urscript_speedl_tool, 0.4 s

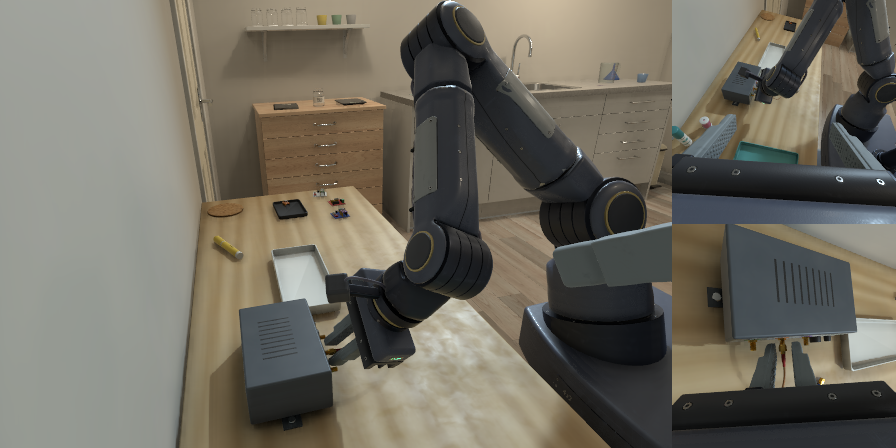R -10 383 465, -53 77 35, -21 -52 83, 17. L 175 99 208, -27 56 78, 92 -8 37, 110. Camera 431, -1 39 92, 100 3 0

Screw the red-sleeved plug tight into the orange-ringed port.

speedl(in_tool([0.002, -0.004, -0.002, -0.98, 0.01, -0.46]), a=5) # right
rq_move(254) # right
speedl(in_tool([-0.001, -0.001, -0.001, 0.00, 0.00, 0.00]), a=5) # left
rq_move(0) # left
